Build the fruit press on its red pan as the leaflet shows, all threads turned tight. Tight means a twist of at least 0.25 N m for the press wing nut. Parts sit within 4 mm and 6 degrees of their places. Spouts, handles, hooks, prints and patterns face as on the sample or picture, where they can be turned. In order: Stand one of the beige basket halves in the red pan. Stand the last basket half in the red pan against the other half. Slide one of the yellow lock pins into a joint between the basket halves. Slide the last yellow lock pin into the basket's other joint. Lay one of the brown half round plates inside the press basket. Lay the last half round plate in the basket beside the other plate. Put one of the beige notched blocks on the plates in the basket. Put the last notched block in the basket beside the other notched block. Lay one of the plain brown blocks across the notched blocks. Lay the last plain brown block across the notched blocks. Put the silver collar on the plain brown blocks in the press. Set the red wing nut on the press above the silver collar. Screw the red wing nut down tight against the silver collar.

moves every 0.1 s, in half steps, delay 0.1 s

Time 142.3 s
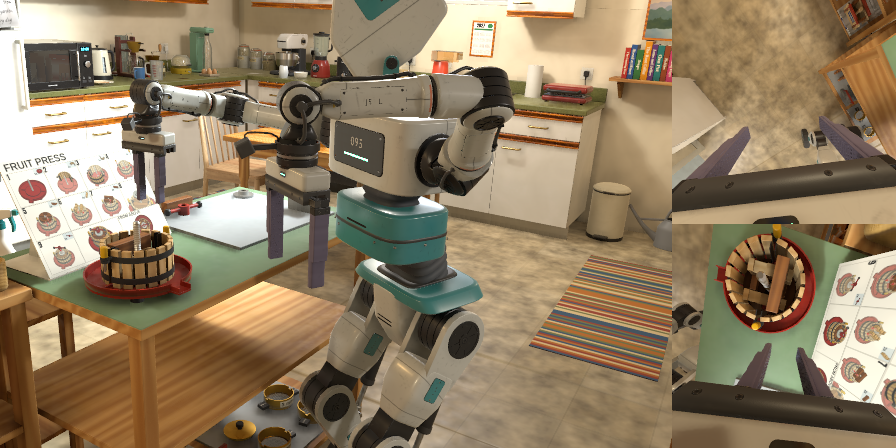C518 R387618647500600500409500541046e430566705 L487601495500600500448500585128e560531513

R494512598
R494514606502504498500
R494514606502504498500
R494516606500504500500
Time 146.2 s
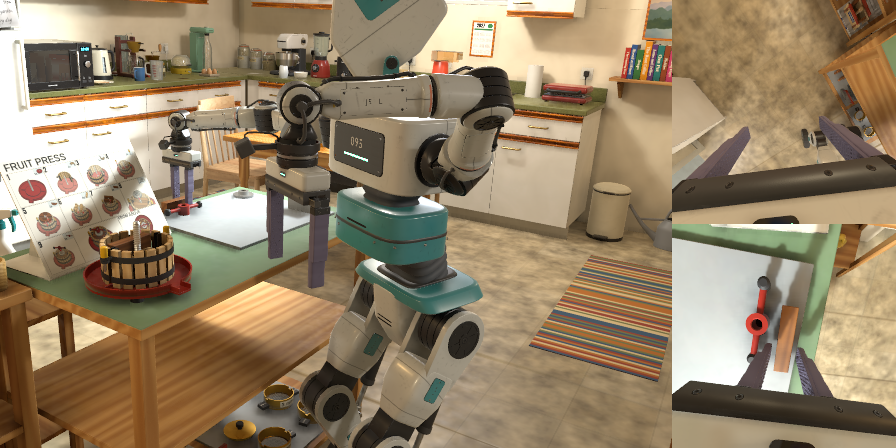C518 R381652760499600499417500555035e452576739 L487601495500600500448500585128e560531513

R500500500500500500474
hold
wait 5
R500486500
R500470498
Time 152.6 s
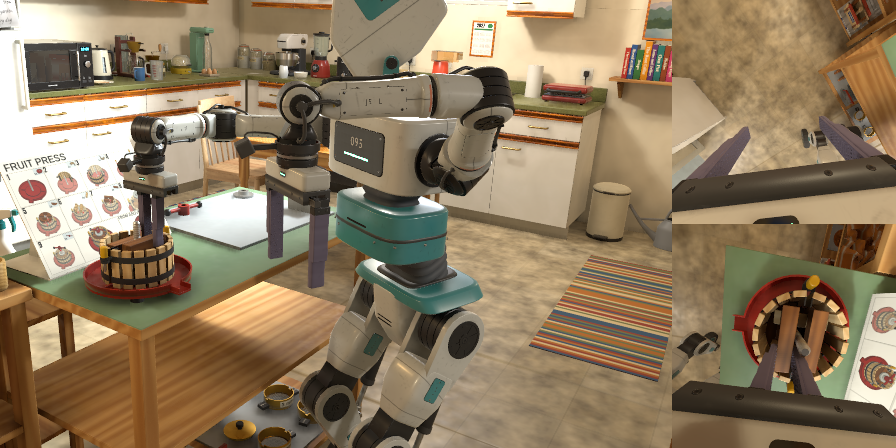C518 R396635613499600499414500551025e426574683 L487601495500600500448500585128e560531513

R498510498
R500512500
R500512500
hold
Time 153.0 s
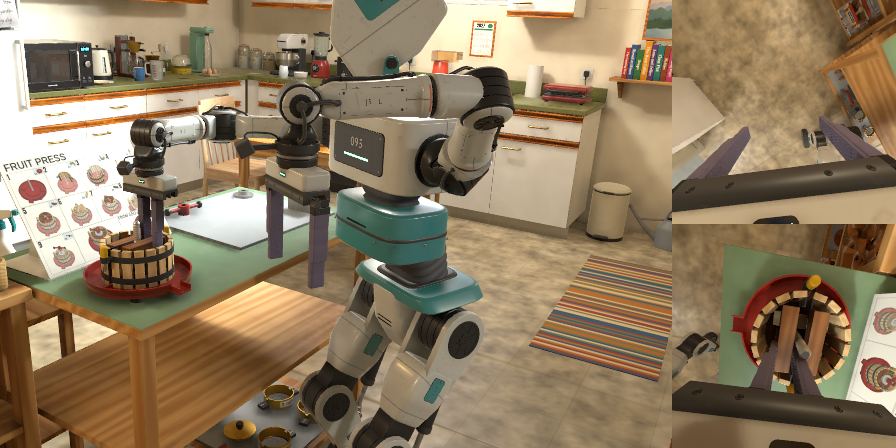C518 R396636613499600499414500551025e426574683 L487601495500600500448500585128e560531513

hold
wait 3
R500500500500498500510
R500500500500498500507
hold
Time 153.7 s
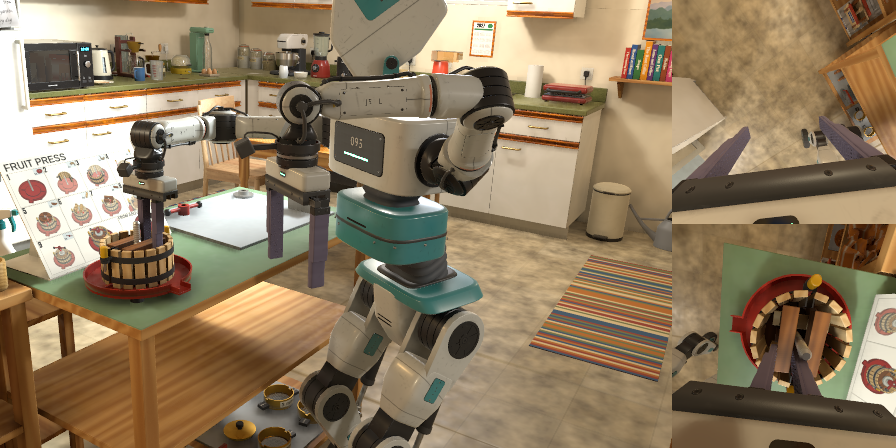C518 R396637613499600499414500550025e426575683 L487601495500600500448500585128e560531513

hold
hold
hold
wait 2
R500486500
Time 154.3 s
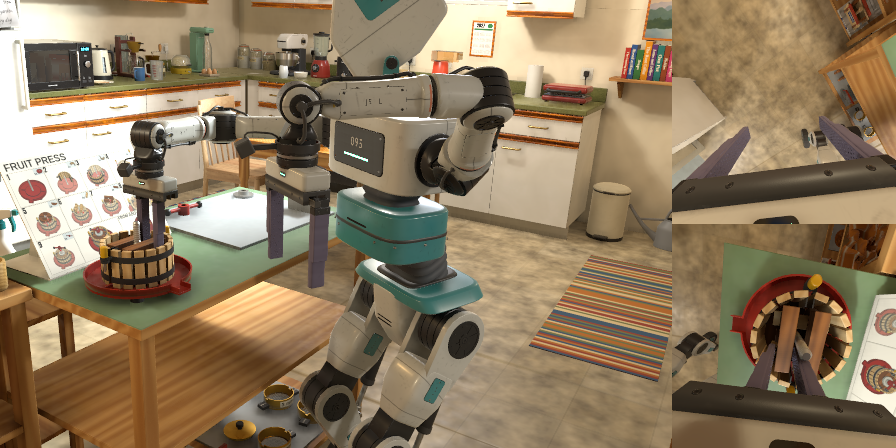C518 R396637613499600499414500550032e426575683 L487601495500600500448500585128e560531513

R500468500
R500444500
R502428500
R502428500
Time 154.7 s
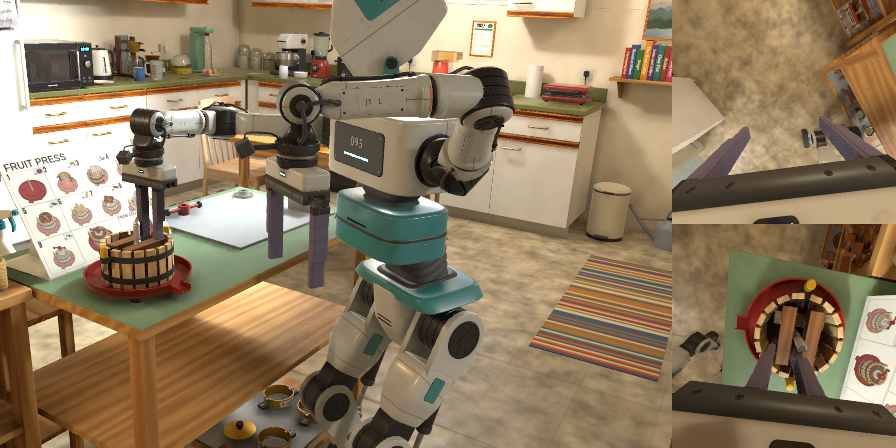C518 R396628613499600499414500550032e426572682 L487601495500600500448500585128e560531513

R500442504
R502464524
R506484548
R510494576
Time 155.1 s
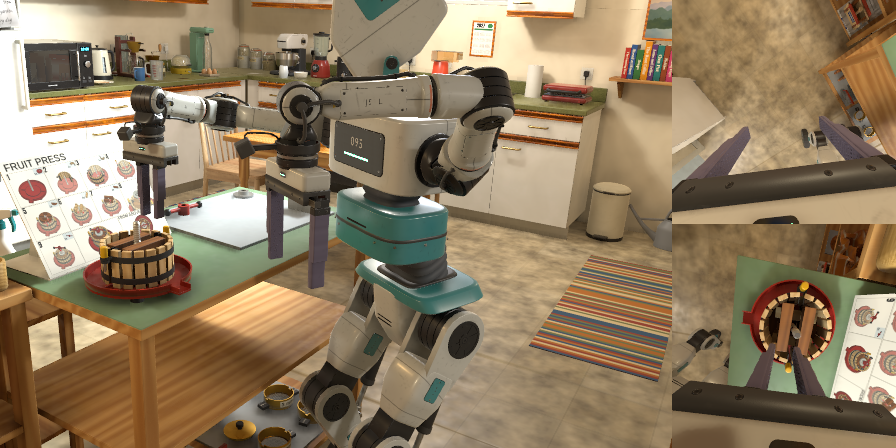C518 R396617617499600499414500550032e426567683 L487601495500600500448500585128e560531513

R514500596502498500500
R516504604
R516506604500498500526
R516508606500498498500
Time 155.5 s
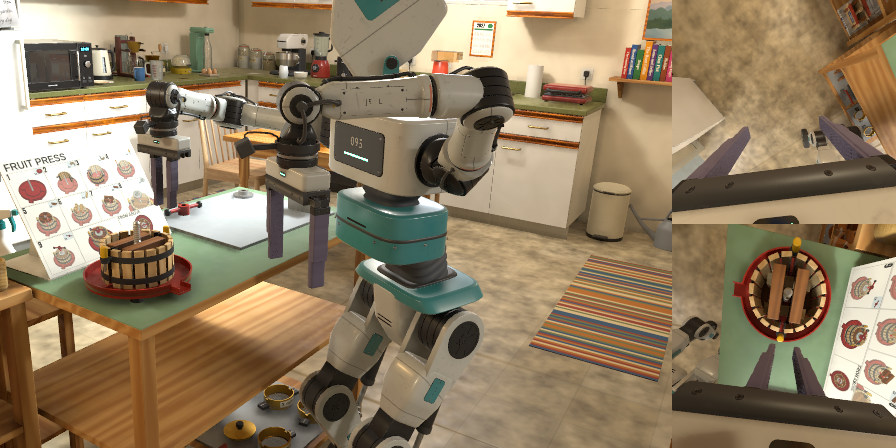C518 R399617638498600499413499549032e429568702 L487601495500600500448500585128e560531513

R516508606500496498500
R516508606
R516510606502498498500
R516510606502498498500
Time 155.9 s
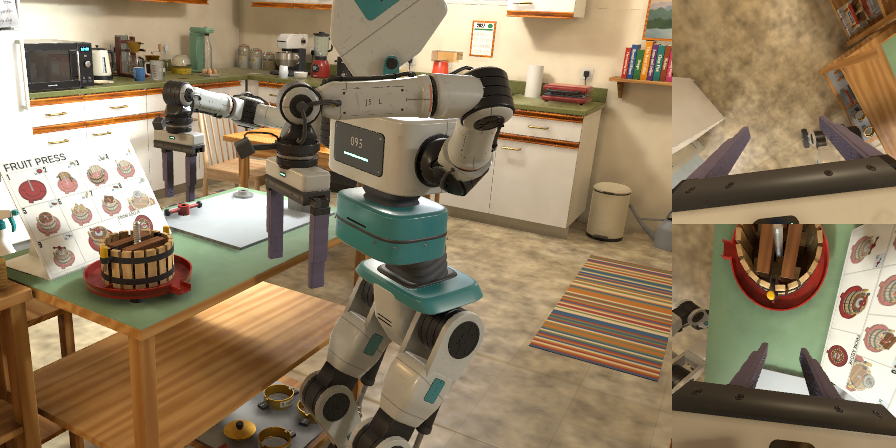C518 R403619661499600499412499548058e439570723 L487601495500600500448500585128e560531513

R516512604
R516512606502498500500
R514512606
R514512604500498500500
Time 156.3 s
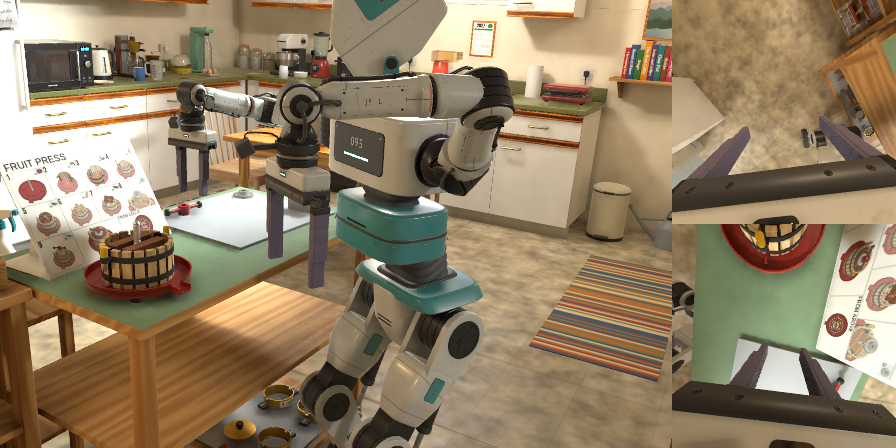C518 R407622684499600499411499546058e453572739 L487601495500600500448500585128e560531513

R516512604500498498500
R516514606502498498500e568504540
R514514606502498500500e566508532 Le500500500
R514514604502498500500e564508528
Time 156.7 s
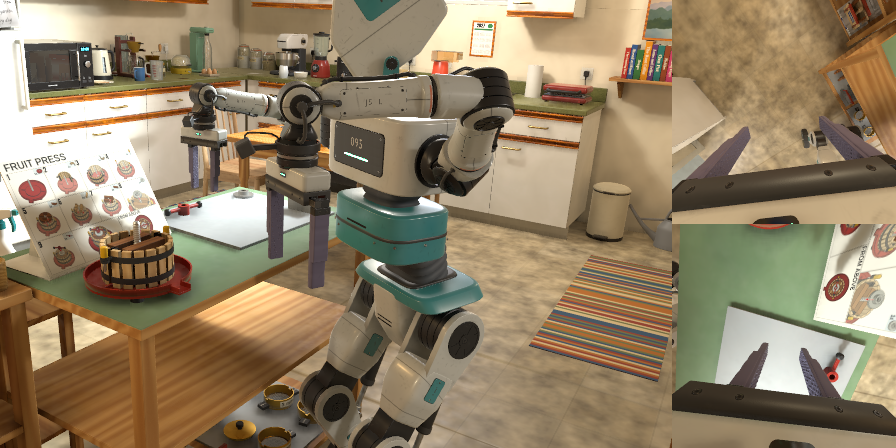C518 R410625708499600499411500545058e469572750 L487601495500600500448500585128e560531513

R516514604500498500500e560504522
R516516606502498500500e556502516
R516516606502498500500e548502512
R516518604e544502510
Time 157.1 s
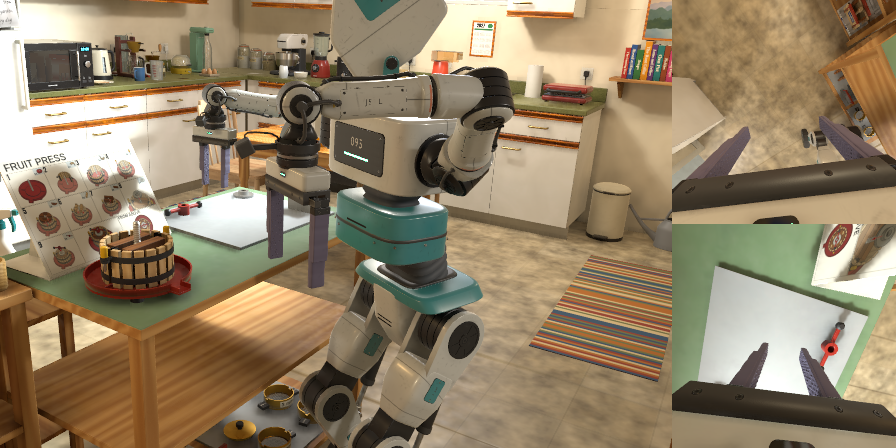C518 R413628731499600500410500543058e482574755 L487601495500600500448500585128e560531513

R514518604500498500500e538502508
R514518604502496500500e532500506
R516518604e524498504
R516520604502498500500e516502502
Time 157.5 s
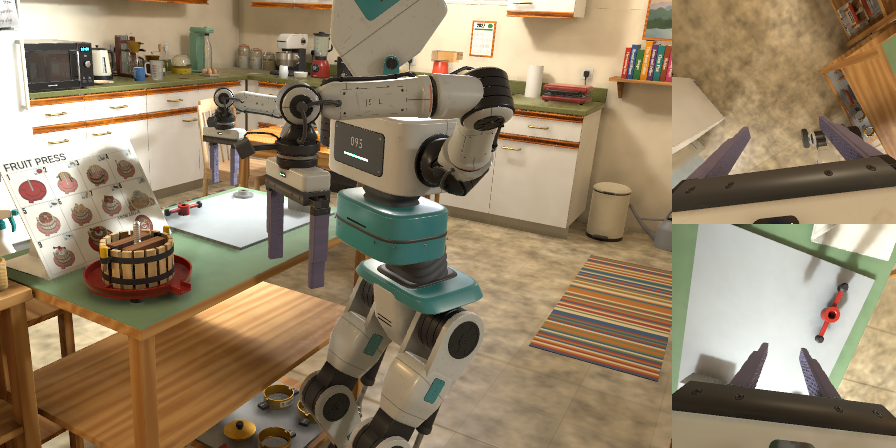C518 R417632754499600499409500541058e491574757 L487601495500600500448500585128e560531513

R514522606e508500502
R514522604502498500500e500502498
R514522602502496500500
R514526602
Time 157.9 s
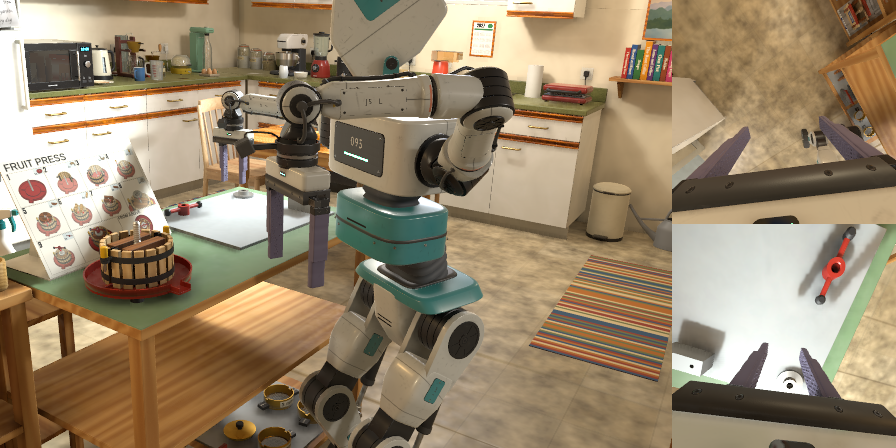C518 R420637777500600499408500540058e493574757 L487600495500600500448500585128e560531513

R514530600502498500500
R512532592
R508534580502498500500
R504530554
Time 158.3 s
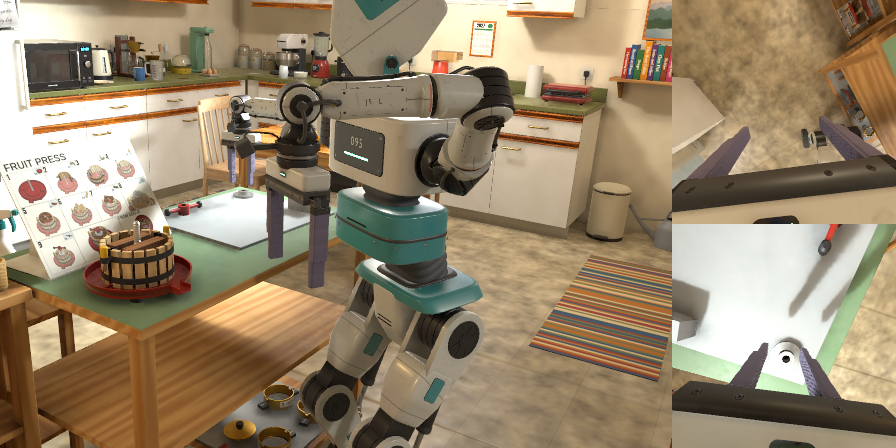C518 R424644798500600499408500539058e487574756 L487601495500600500448500585128e560531513

R500524528
R498514510
hold
hold
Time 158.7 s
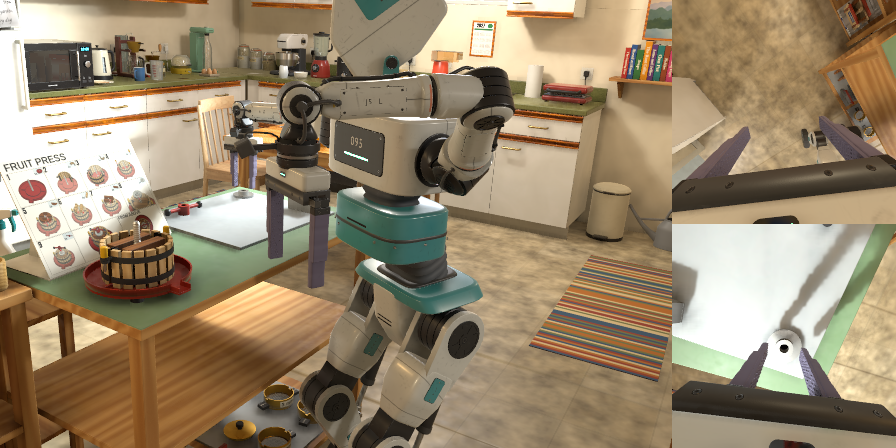C518 R424648804500600500408500538058e480575754 L487601495500600500448500585128e560531513

hold
R500500500
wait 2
R500512500
R500524500
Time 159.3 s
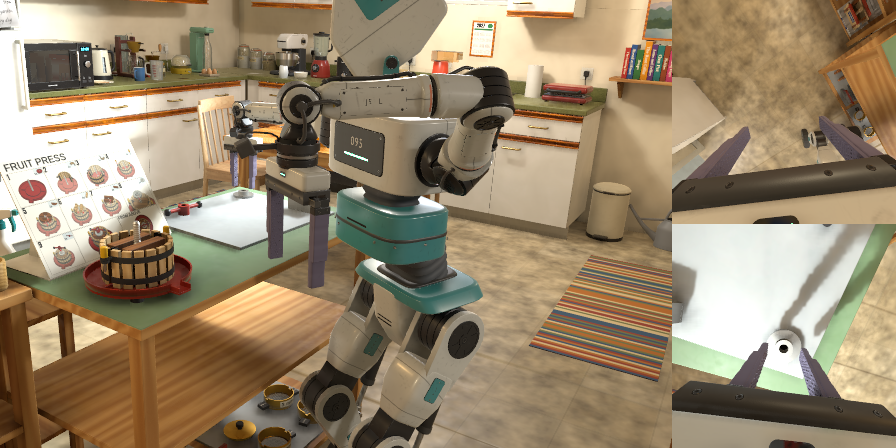C518 R424648804500600500408500538058e480575754 L487601495500600500448500585128e560531513

R498526500
R498522500
R498512500
R500504500
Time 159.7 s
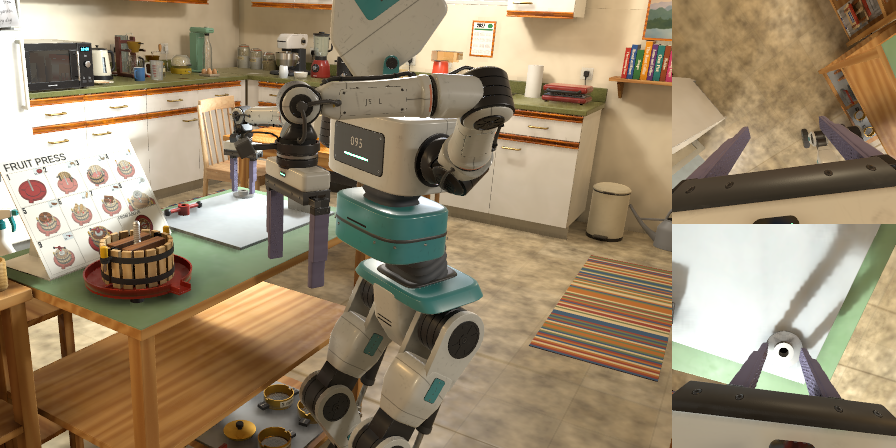C518 R424653804500600500408500538058e479577754 L487601495500600500448500585128e560531513

hold
R502500500500500500460
R502500500500500500460
R500500500500500500460
R500500500500500500460
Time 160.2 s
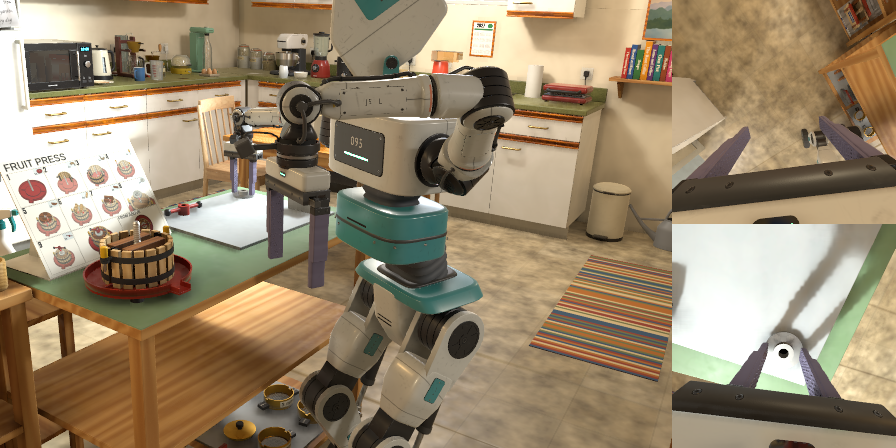C518 R424654804500600500408500538052e480577754 L487601495500600500448500585128e560531513

R500500500500500500465
hold
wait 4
R498486498e504504500
R498472490
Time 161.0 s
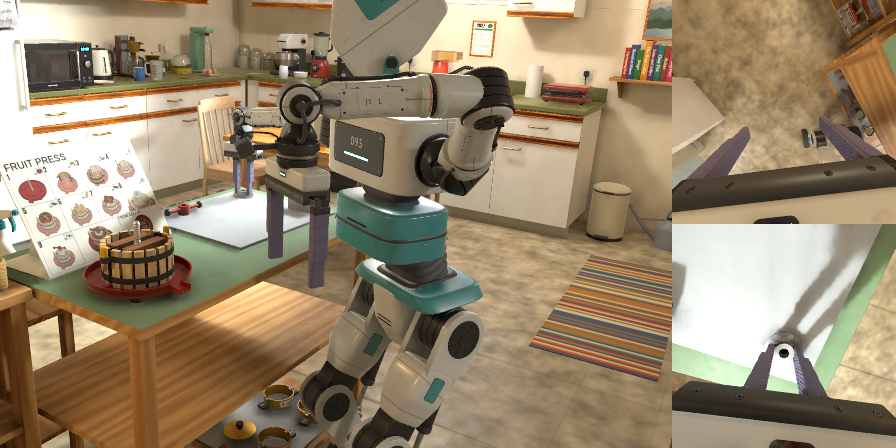C518 R424653804500600500408500538035e479577754 L487601495500600500448500585128e560531513

R492458466
R490446442
R486444420
R484452408
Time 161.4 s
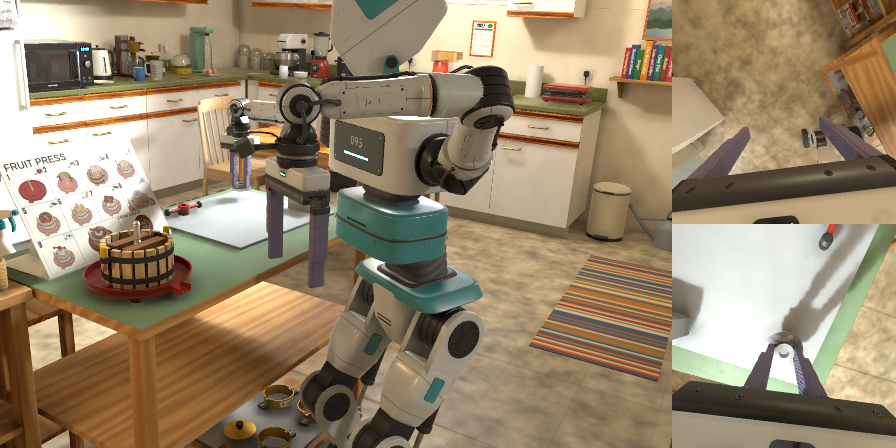C518 R422644795500600501408499538035e486575756 L487601495500600500448500585128e560530513

R482462400
R480466398e510502502
R480468396e500506500
R480470394e492500500
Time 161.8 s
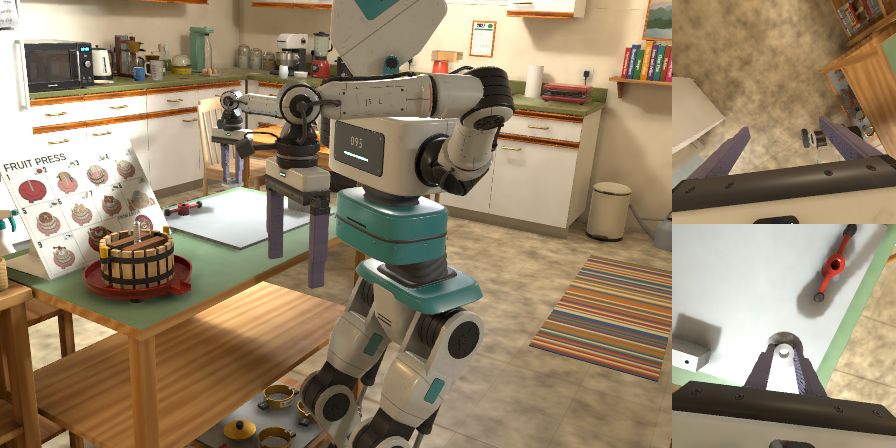C518 R418636773500600501408499538035e492574757 L487601495500600500448500585128e560531513

R480472394e486498498
R480474394e478500496
R480476394e470500494
R480476396e464500492
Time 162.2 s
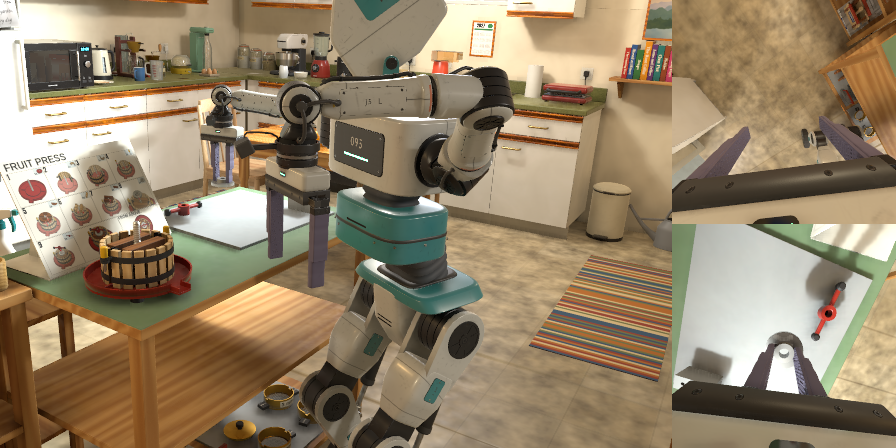C518 R414630750500600501408499538035e489574757 L487600495500600500448500585128e560531513

R480478396
R480478396
R480478396
R480480394
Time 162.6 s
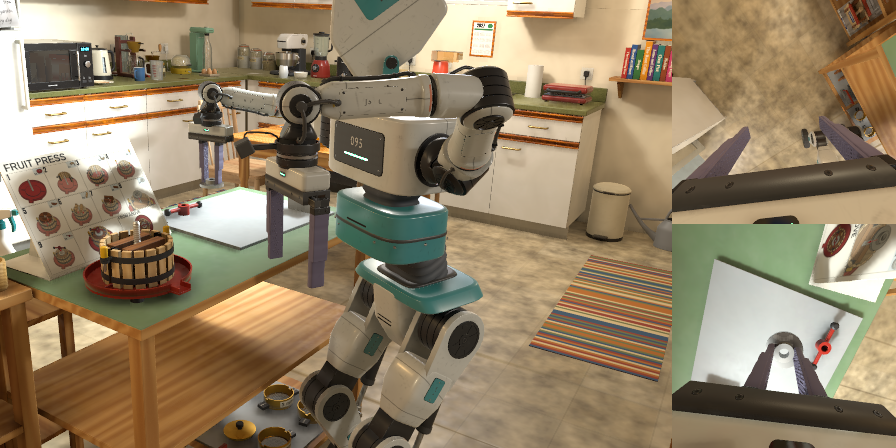C518 R410625727500600500408500538035e480573754 L487601495500600500448500585128e560530513

R480482394
R482482396
R480480396
R480482396
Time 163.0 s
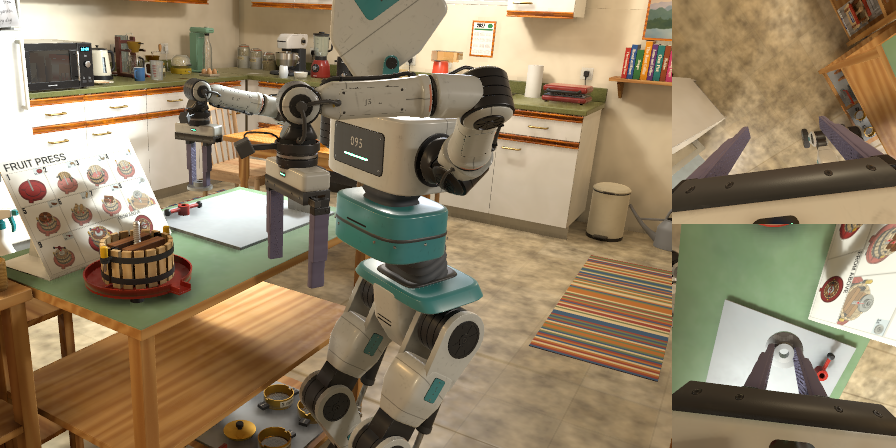C518 R405621704500600500408500538035e466572748 L487601495500600500448500585128e560530513

R480484394
R480484394
R480484396
R480484396e440486432
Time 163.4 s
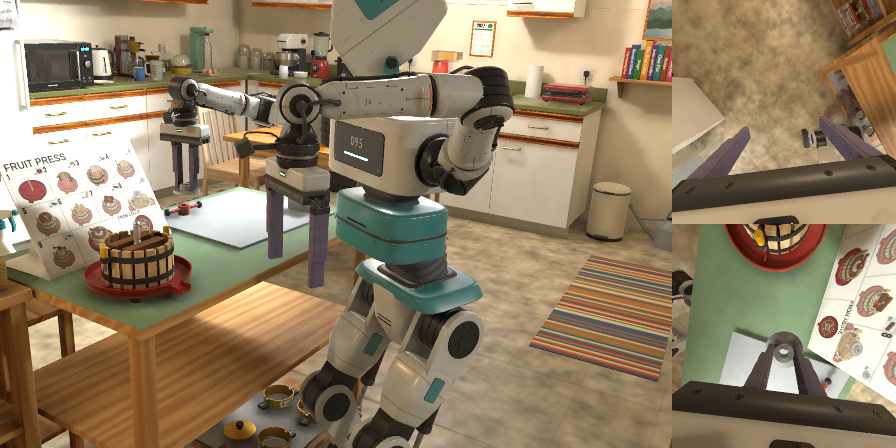C518 R401618681500600500408500538035e450572737 L487601495500600500448500585128e560530513

R480486394
R482486394
R482488396
R480488396
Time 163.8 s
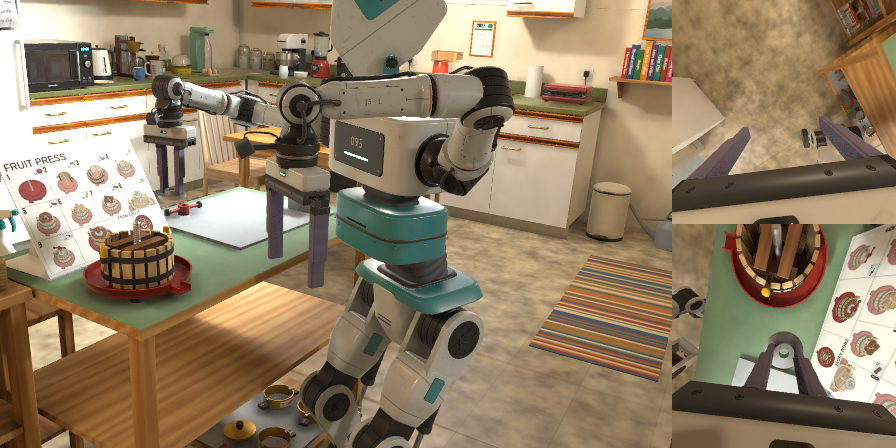C518 R397616658500600500408500538035e437569720 L487601495500600500448500585128e560530513

R480488394
R480490394
R480494394
R480496396
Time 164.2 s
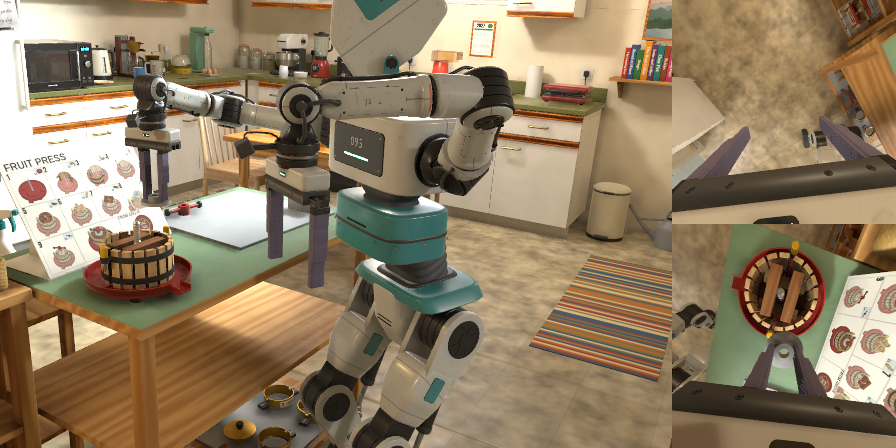C518 R392614634500600500408500538035e429567700 L487601495500600500448500585128e560530513

R482498404
R484502414
R488508438
R492512464
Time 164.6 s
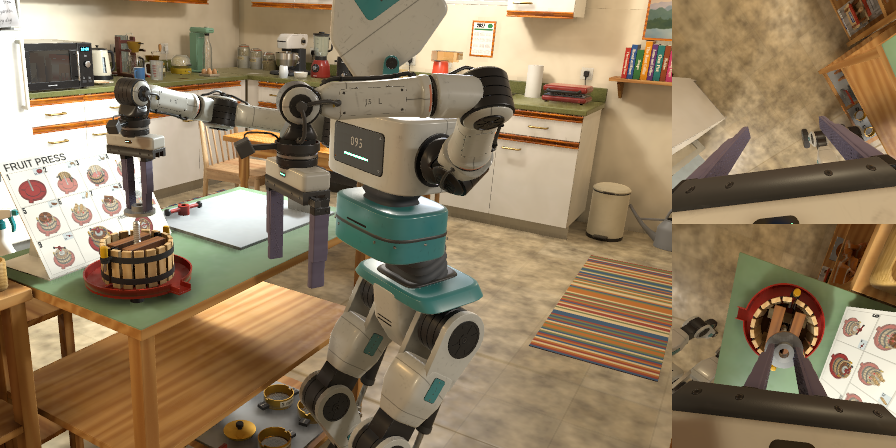C518 R389614614500600500408500538035e426565678 L487601495500600500448500585128e560530513

R496508488
hold
hold
R500498500
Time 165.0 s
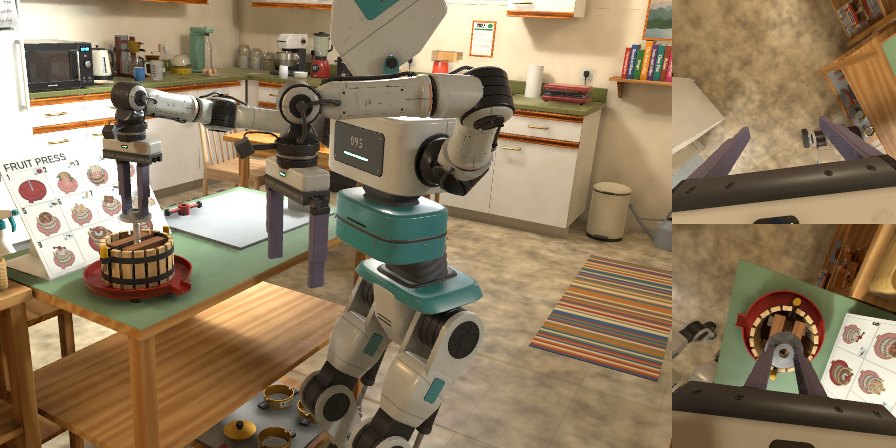C518 R388616611500600500408500538035e426565673 L487601495500600500448500585128e560530513

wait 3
R500506500
R500518498
R500532498
R500540500
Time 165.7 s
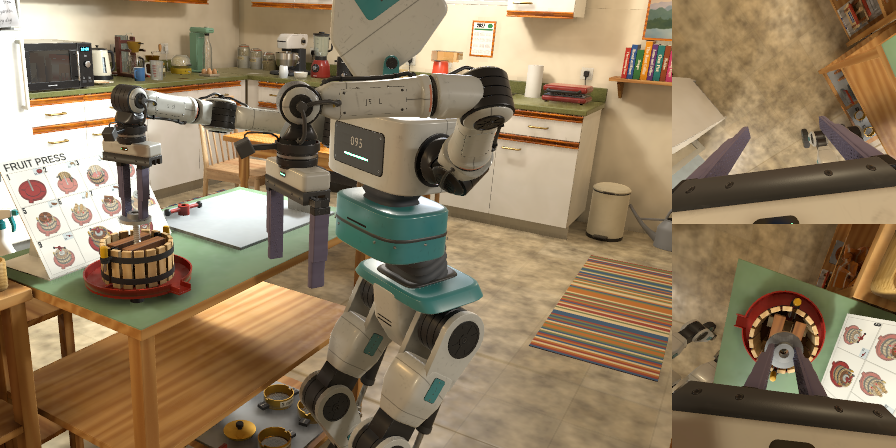C518 R388618611500600500408500538035e426566674 L487601495500600500448500585128e560531513

R500542500
R500538500
R500528500
R500516500
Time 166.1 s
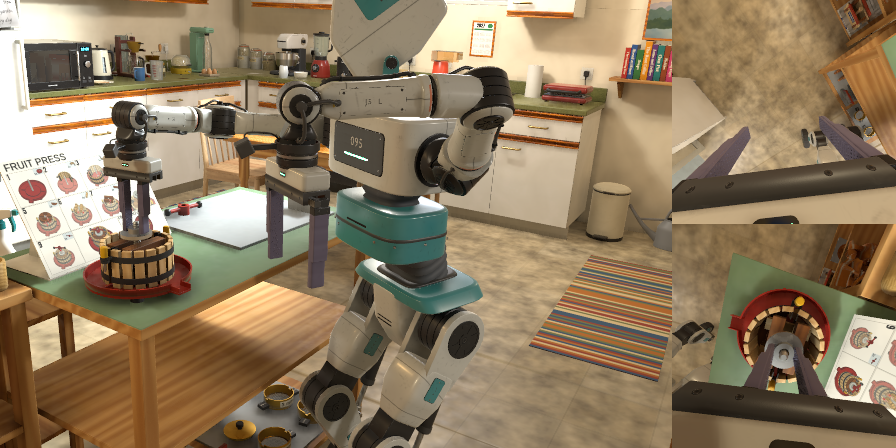C518 R388627611500600500408500538035e426571675 L487601495500600500448500585128e560531513

R500506500
hold
hold
hold
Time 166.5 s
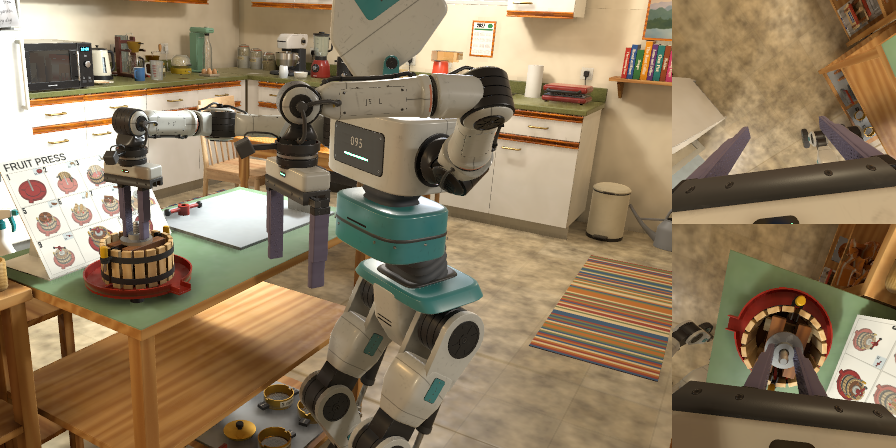C518 R388630611500600500408500538035e426572675 L487601495500600500448500585128e560531513

hold
R500500500502500500513
hold
hold
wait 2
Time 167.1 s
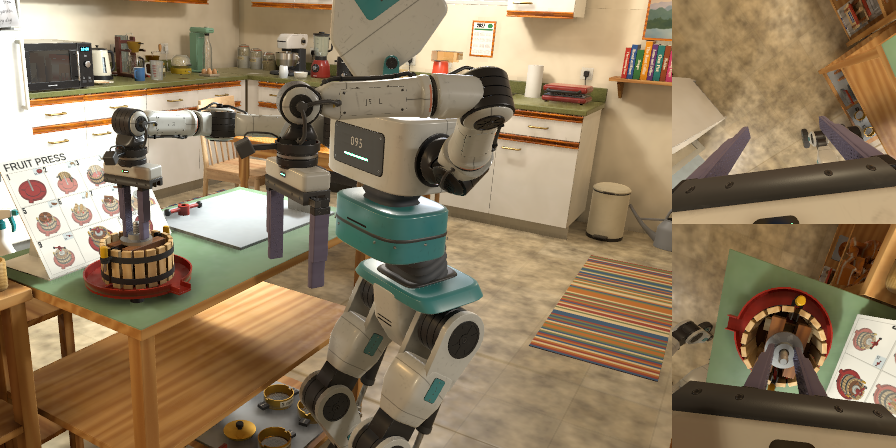C518 R388630611500600501408500538035e426572674 L487601495500600500448500585128e560530513

hold
hold
hold
R500486500
R500472504
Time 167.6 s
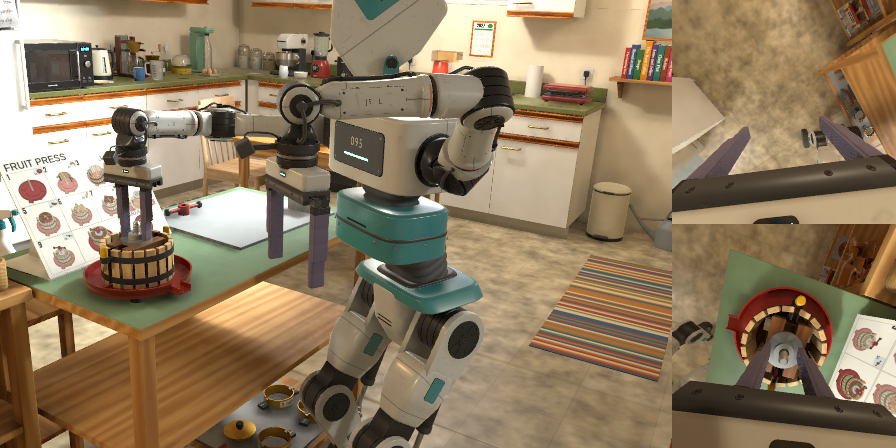C518 R388629611500600501408500538048e426572674 L487601495500600500448500585128e560531513

R504468518
R508474538500502500500
R512484568500504500500
R516492592500504500500
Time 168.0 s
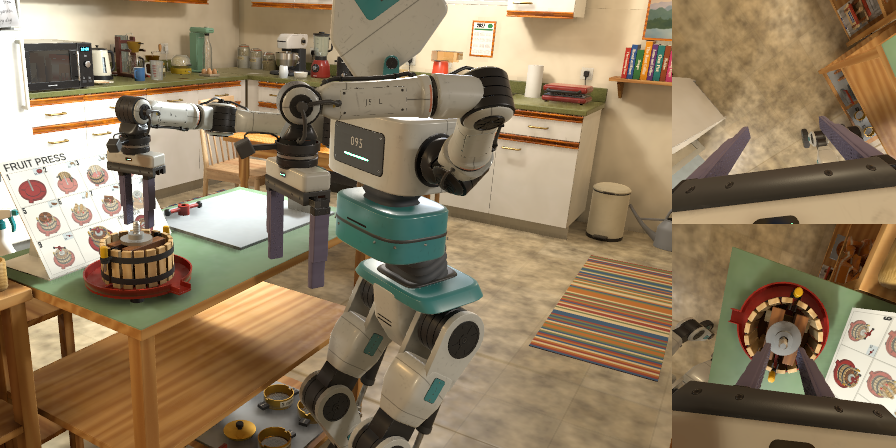C518 R389623617499600501408499539048e426569678 L487601495500600500448500585128e560531513

R516500604500506500500
R514506606500506498510
R512508608500506498500
R510510608500506498500
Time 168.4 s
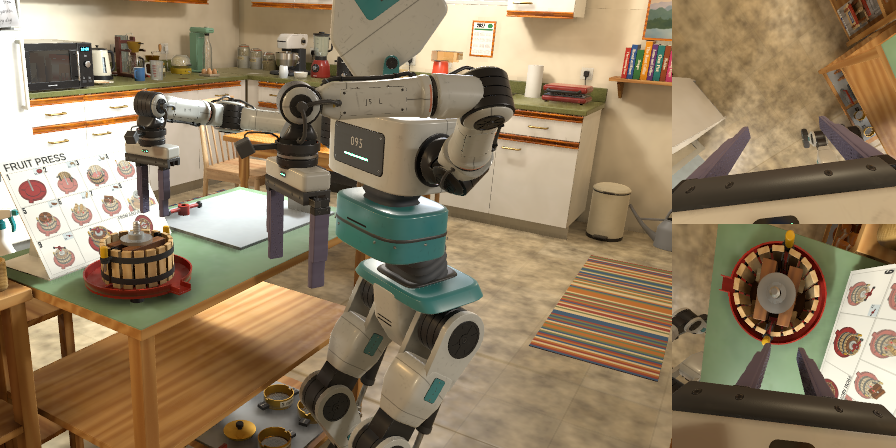C518 R392623640499600500410499543048e429571700 L487601495500600500448500585128e560531513

R508510608500506498500
R506512608502506498500
R504514608502506500500
R502514606500506500500
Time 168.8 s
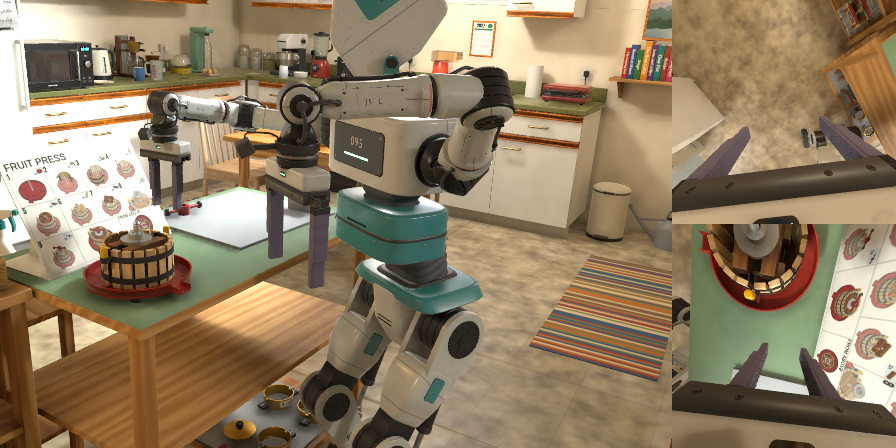C518 R394626663499600500412499547058e437573720 L487601495500600500448500585128e560531513

R500516608500506498500
R498516608
R496518606502506500500
R494518606502506500500
